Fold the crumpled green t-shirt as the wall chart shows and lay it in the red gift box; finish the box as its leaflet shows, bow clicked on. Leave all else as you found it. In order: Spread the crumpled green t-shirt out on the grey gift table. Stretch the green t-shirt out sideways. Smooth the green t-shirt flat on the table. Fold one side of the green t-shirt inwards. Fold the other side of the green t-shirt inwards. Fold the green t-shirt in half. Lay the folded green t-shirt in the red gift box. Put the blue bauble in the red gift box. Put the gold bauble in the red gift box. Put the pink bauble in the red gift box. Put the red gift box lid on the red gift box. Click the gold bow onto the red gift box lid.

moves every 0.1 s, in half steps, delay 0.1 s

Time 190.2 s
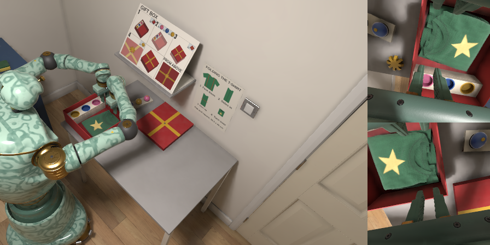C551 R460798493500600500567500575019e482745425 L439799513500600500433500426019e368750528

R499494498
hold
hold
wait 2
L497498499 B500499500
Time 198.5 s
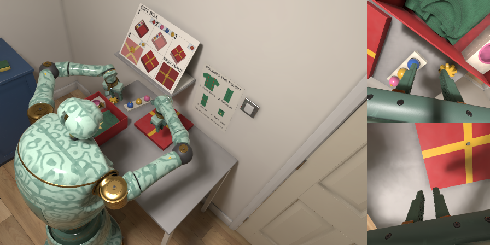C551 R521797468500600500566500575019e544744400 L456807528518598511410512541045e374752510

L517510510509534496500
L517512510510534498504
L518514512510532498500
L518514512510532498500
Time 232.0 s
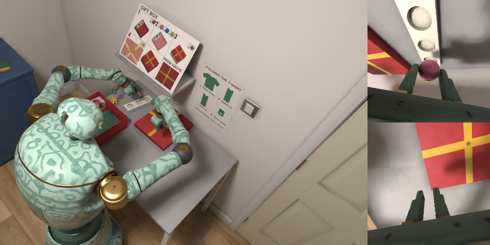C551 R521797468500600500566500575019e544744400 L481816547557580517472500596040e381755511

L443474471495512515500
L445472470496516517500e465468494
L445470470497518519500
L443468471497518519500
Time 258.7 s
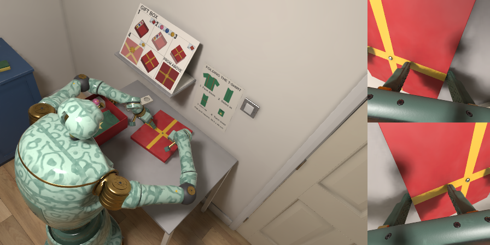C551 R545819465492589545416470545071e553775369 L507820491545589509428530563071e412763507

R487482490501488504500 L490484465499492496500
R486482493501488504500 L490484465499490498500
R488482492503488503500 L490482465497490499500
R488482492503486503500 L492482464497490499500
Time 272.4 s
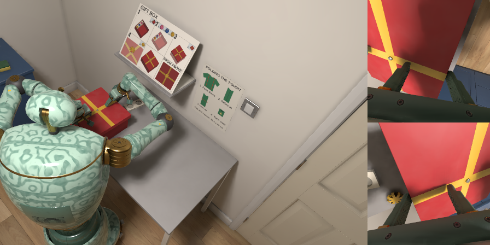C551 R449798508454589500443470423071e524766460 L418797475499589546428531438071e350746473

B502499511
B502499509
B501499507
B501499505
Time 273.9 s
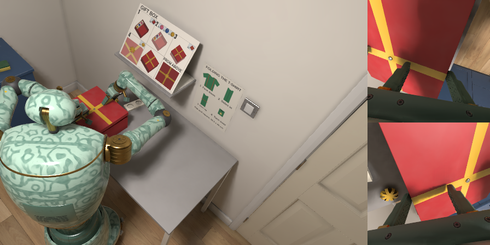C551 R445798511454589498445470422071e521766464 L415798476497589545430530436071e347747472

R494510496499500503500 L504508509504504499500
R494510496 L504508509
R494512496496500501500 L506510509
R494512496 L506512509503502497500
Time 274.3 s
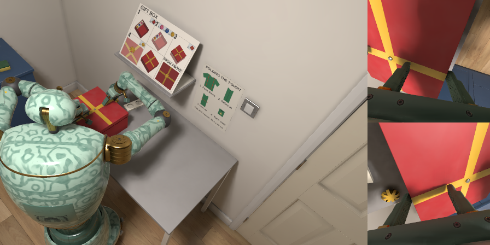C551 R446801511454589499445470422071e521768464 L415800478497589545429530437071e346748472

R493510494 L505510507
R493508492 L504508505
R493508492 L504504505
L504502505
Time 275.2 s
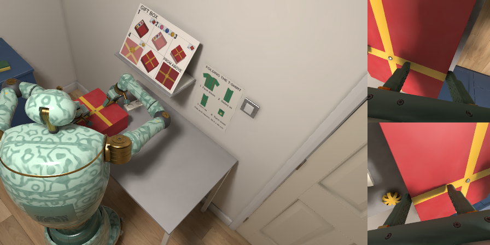C551 R446804512454589499444470423071e521769464 L415804478498589545429530437071e346750472

hold
R493500492
hold
R493502494 L507500506
R493504494 L505502507
R493504492 L504504505
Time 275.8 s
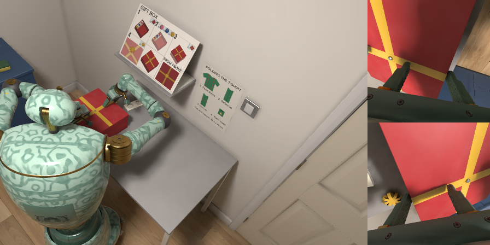C551 R446804512454589499444470423071e521769464 L415804478498589545429530437071e346751472

R493504492 L504504505
R493506492 L506504504
R493506492 L506506504
R493504492 L506504504
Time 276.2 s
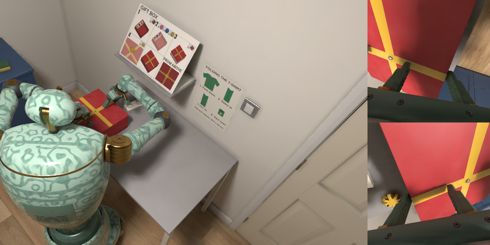C551 R446806512454589499444470423071e521770463 L415805478498589545429530437071e346752472

R493504492 L504502505
R493504492 L504502505
hold
hold
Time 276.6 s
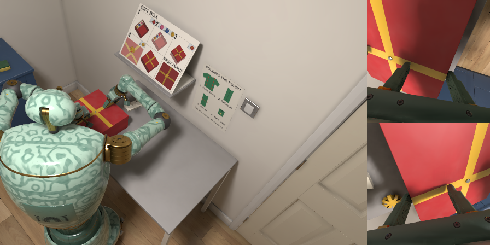C551 R446807512454589499444470423071e521771463 L415807478498589545429530437071e346752472

R493500492 L506498504
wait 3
L506498504
R493502492 L503500503
hold
R493504492 L504500505
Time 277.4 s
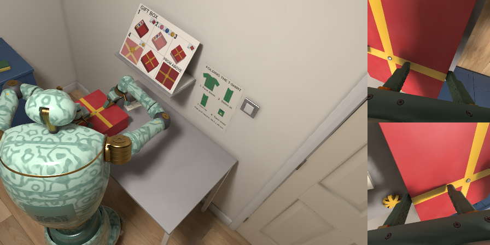C551 R446807512454589499444470423071e521771463 L415807478498589545429530437071e346753472

L506502504
R493502494 L504502505
R493502494 L504502505
R493504492 L503502503
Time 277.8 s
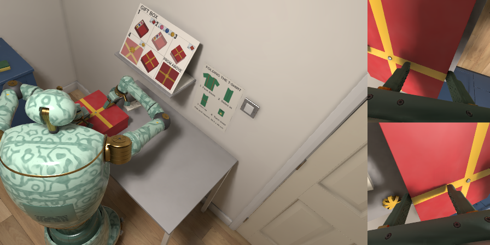C551 R446808512454589499444470423071e521772463 L415808478498589545429530437071e346753472

R493504492 L503502503
R493504492 L503502503
R499498498500500500500 L500498500500500500500
L500498500
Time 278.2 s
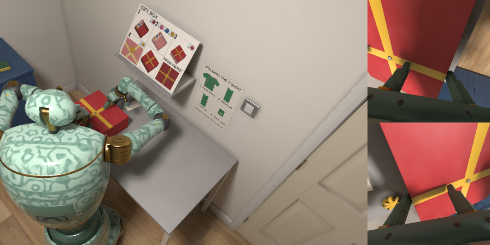C551 R446809512454589499444470423071e521772463 L415809478498589545429530437071e346753472

R499498498
hold
hold
hold
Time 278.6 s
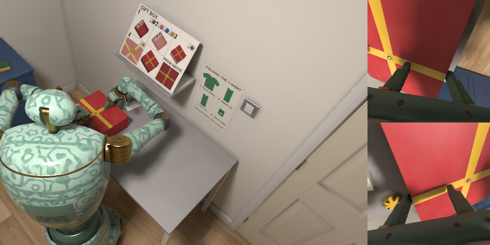C551 R446809512454589499444471423070e521772463 L415808478498589545429530437070e346753472

R499500498 L502500499
R499502498 L502502499e503490501
R499504498 L500502500e503486501
R499504498 L500502500e500490500
R497504499 L500504500e500492500
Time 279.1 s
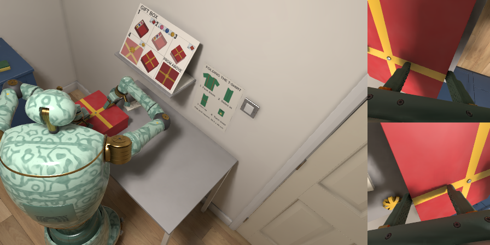C551 R446809512454589499444471422070e521772463 L415809478498589545429530437070e346751472

R499498498 L500498500e500502500
hold
hold
hold
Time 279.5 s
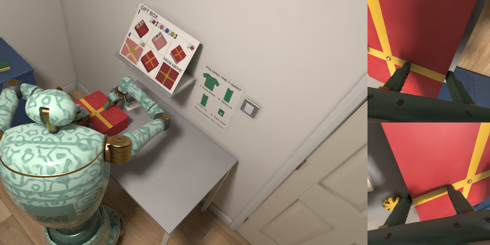C551 R446809512454589499444470423070e521772463 L415809478498589545429530437070e346752472

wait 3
R497500499 L502500499
R499502498 L502502499e503490501
R499502498 L500504500e504486500
R499502498 L500502500e502488499
R499504498 L500502500e502490499
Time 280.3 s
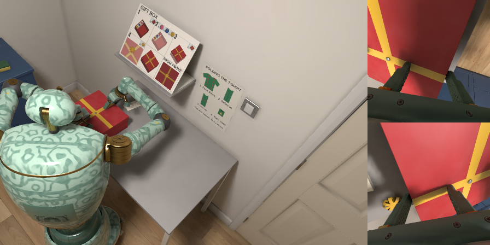C551 R446809512454589499444470422070e521772463 L415810478498589545429530437070e346749472

R499506498 L500504500e500490500
Le504490500
R499506498 L500502500
Le502490499
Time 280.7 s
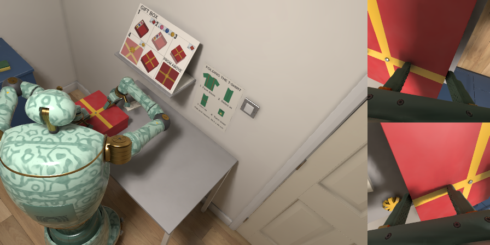C551 R446810512454589499444470422070e521773463 L415810478498589545429530437070e347747472

R499508498 L500504500
R499510498 Le504488500
L500506500
R500500500500500500500 L500500500
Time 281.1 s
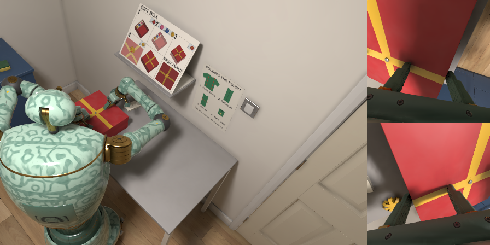C551 R446810512454589499444470423070e521773463 L415810478498589546429531437070e347745472

hold
hold
hold
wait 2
R499492498501500497500 L499492498
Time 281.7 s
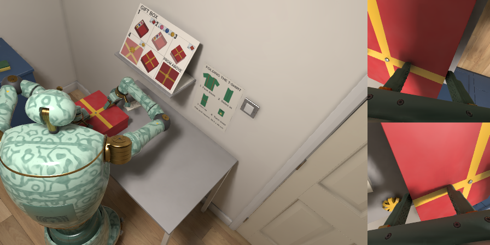C551 R447810512453588499445470423070e521773463 L415810478498589545429531437070e347745472

R500484500 L499484496
R501478502499502498500 L496474495498500501500e494470496
R501476504497506497500 L493468492496500500500e493468494
R501480504494514491500 L486466493492502501500e478476494
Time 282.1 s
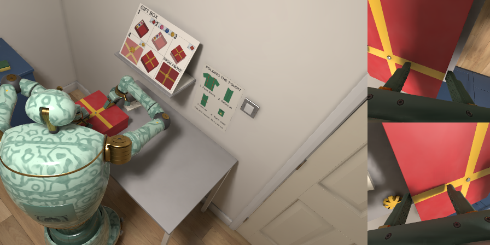C551 R447806513455589499443470423070e521770464 L414806478498590545428530437070e346740471

R499488507492520486503 L478470494486504502500e465484493
R496488510490520485500 L471472499486504502500
R493492509490522485503 L465476499486504502500
R493494509492522486500 L465482499484504502500
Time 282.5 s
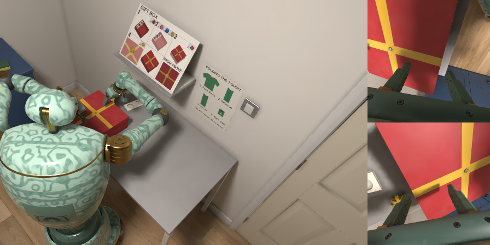C551 R446804515464593498430471435074e517765468 L409800477498593536427523436070e338737469

R495496509492522486500 L467486498484506502500
R497498508493524488500 L466490496486508502500
R497500508496526489500 L465492494487508501500
R497498510496526491500 L465492494487508499500
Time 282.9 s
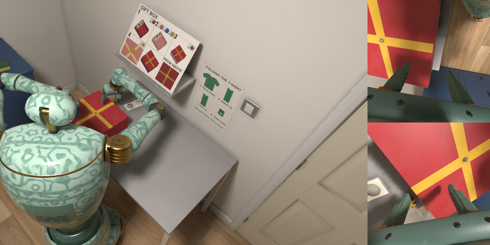C551 R445803517473596499416476451074e513761471 L401797477498597525423514438070e328736466

R499498509496526491503 L464494495485510500500
R499498509496526491500 L464496495486510502500
R499500509496526491500 L463496493487510501500
R501498508496526491500 L461494494487510501500
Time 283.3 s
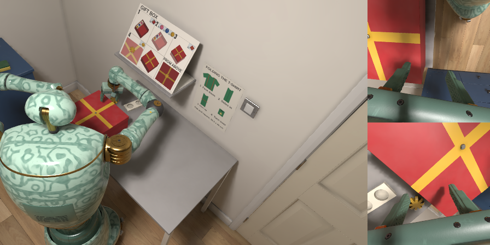C551 R445803519479598501407481470077e509758473 L393796476500599514418508443070e319737462

R500498506496526489500 L460496492487510501500
R500498506496524491500 L462496492487508501500
R502500506497522493503 L465498493487508501500
R502498506497518493500 L473498496489506500500
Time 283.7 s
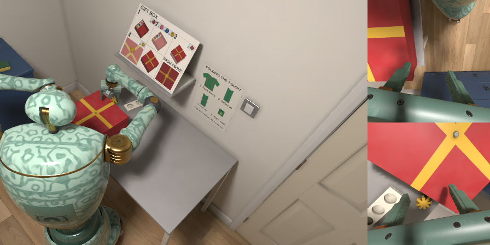C551 R445803521487599501401487489077e506755474 L384795475500600504415502448070e312737458

R501500504498512494500 L481498497494504500500
L490500497
L497500499
L499498498500500500500
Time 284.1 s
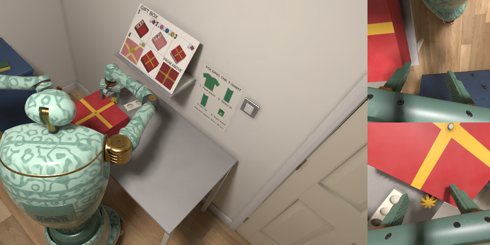C551 R445803522490599500401490497080e505754475 L381795474500600500413500450070e310737456

hold
hold
L502500499
hold
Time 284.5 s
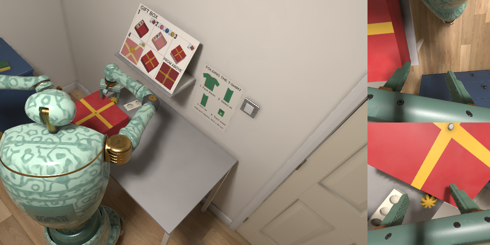C551 R445803522490599500401490497080e505754475 L381795474500600500413500450070e310737456

hold
hold
B501501500
B505502500
B510504500
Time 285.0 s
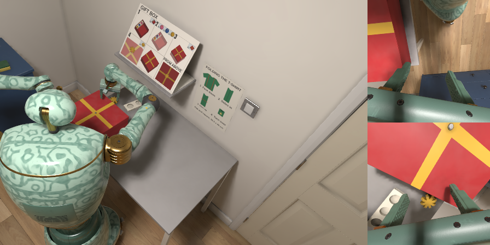C551 R445803522490599501401490497080e504754476 L380795475500600500413500450070e310737457

B514506500
B516507500
B516507500
B514506500
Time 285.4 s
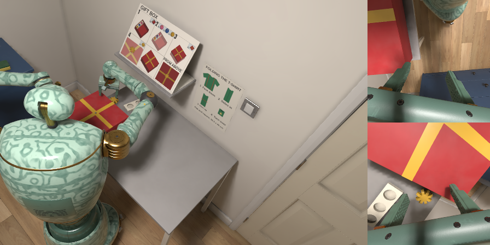C551 R442803529490599500401490497080e501754482 L377795481500600500413500450070e306737463

B511505499
B506502500
hold
hold
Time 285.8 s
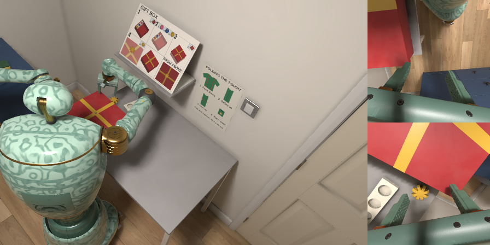C551 R440803532490599500401490497080e500754485 L375795485500600500413500450070e305737466

hold
hold
R501500502500506500500
R501498504499512498500
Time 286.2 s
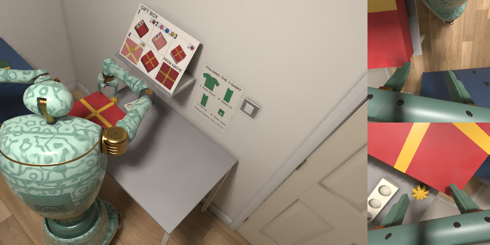C551 R440803532490599501401490498080e500754485 L376795484500600500413500450070e305737466

R503498507499518496500
R504500509500522496500
R504502511500526496500
R504504511499528496500
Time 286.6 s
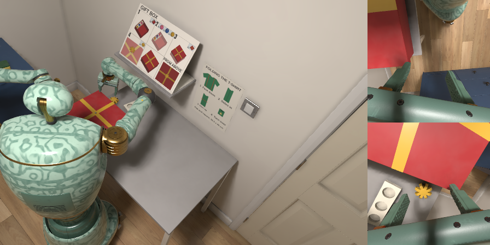C551 R441804534493600502401493515080e498752486 L376795484500600500413500450070e305737466

R504504511499530496500
R504504511500530496500
R504506511500528496500
R504508511500530496500
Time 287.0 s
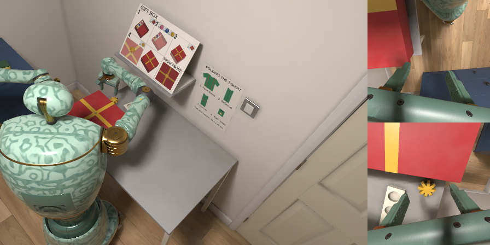C551 R442805537496600502407496537080e496751487 L376795484500600500413500450070e305737466

R504512509500530496500
R504518509500530496500
R502524510500528496500
R503528512500528496500
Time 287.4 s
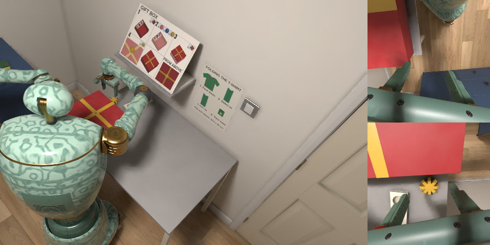C551 R443809540500600502418499557080e493752488 L376795484500600500413500450070e305737466

R504532511501522497500
R506532509502514499500
R507532506502510499500
R505530507500506500500
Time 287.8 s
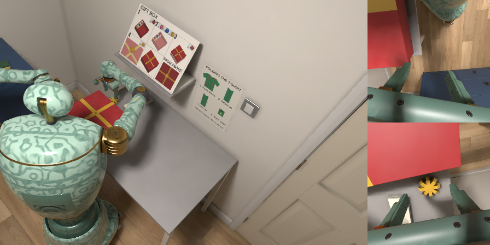C551 R444817542502600503427500568080e491755488 L376795484500600500413500450070e305737466

R504524505
R503518503500502500500
hold
hold
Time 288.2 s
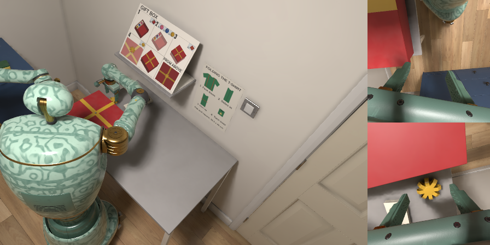C551 R445821543502600502428500569080e490758488 L376795484500600500413500450070e305737466

hold
R502502499
R503508501500500500497
R506512504498500501500
R506516504
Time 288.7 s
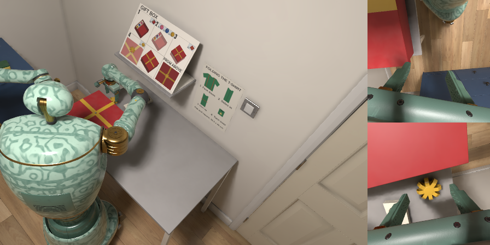C551 R445822543502600502428500569077e490759488 L376795484500600500413500450070e305737466

R503518503499500503500
R503520503499500503497
R503520503
R503520503498502501500
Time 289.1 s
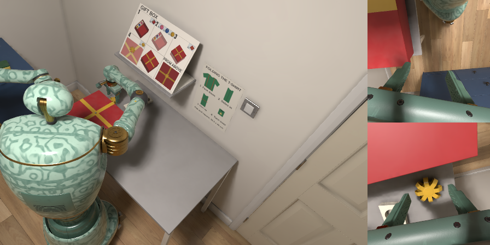C551 R446827544501600501428500569074e489762488 L376795484500600500413500450070e305737466

R503520503
R503518501
R502514499
R502510499502500499497
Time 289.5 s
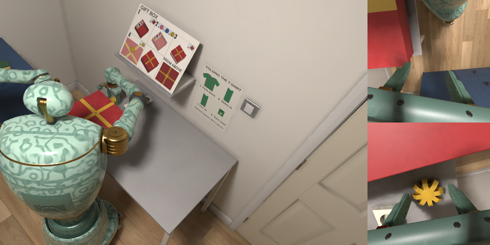C551 R447831545500600500428500570074e487764488 L376795484500600500413500450070e305737466

hold
R500500500
R500498500
hold
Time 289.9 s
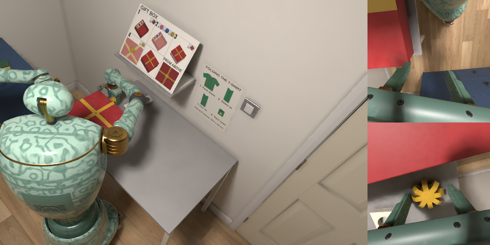C551 R447832545501600500428500570071e487765487 L376795484500600500413500450070e305737466

hold
hold
R499498498500500500497
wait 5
R502500499500500500497
